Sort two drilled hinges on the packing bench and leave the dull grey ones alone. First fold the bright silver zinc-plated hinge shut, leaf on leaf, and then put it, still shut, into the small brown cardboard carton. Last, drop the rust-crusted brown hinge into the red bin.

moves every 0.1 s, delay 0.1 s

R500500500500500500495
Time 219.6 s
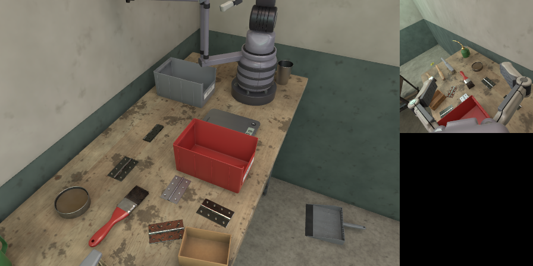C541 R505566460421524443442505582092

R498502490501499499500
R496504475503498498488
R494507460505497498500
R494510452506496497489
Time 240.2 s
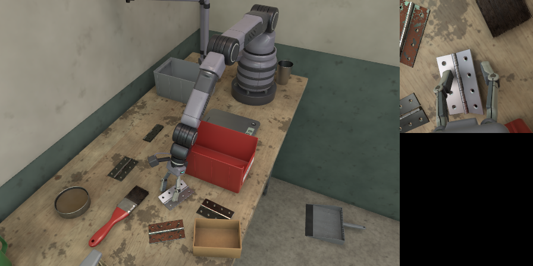C541 R476685391475591468427504569044

hold
R500500500501500500460
R500500500500500500460
R500500500500500500460
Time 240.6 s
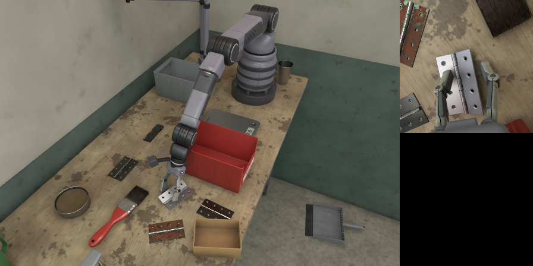C541 R476685391475591468427504569040

R500500500500500500460
hold
hold
hold
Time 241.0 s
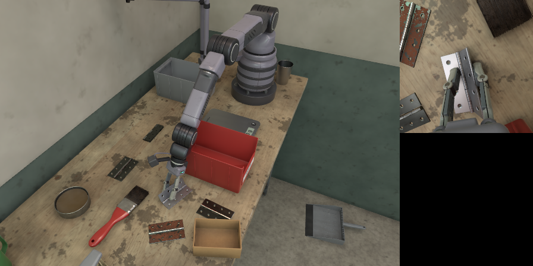C541 R476684391475591468427504569011

hold
hold
hold
hold
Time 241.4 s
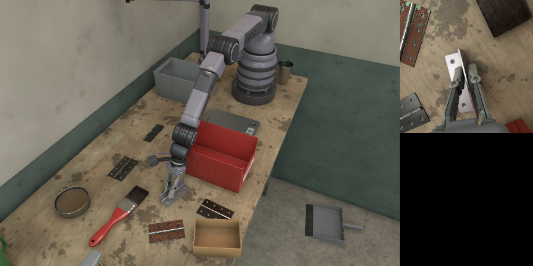C541 R476684391475591468427504569006

hold
R500502501501500500510
R500502501501500500505
hold
R500502500500500500500
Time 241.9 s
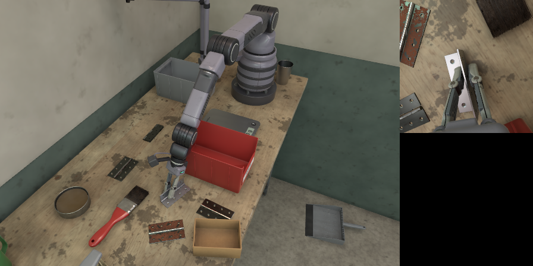C541 R476684391474591468427504569011

R500498500501500502500
R500493501504500504500
R501490500507500507500
R502493498509500509500
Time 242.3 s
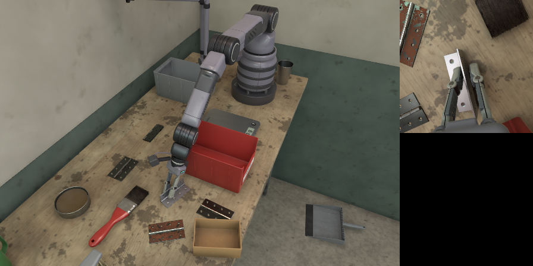C541 R476683392471591472427498569011

R503498497510500510489
R502501498511500512500
R502502497512500513500
R502502497512500513500
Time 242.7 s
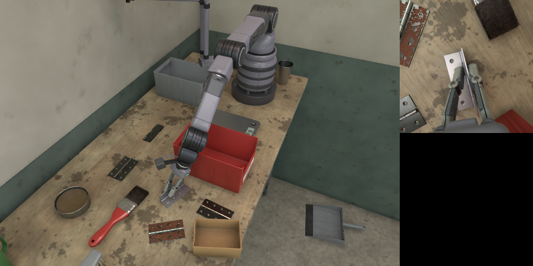C541 R477682391456589485429476567002

R502502498510500510500
R502502499506500506500
R500502500502500502510
R500501500500500500508
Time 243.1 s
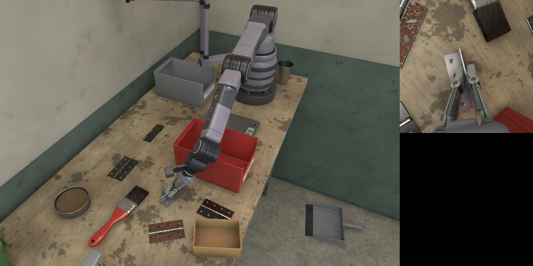C541 R478682390445584496433460563001

hold
hold
hold
hold
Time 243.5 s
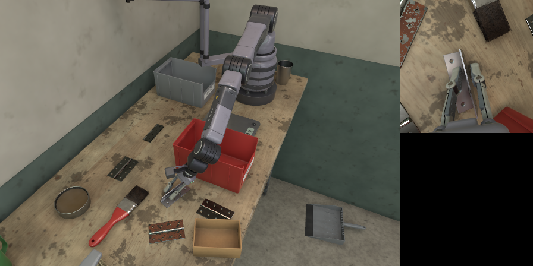C541 R478682390446584495433460563014

R502496500497500497500
R505489500492500492500
R506483501488500488500
R506483504487500486500
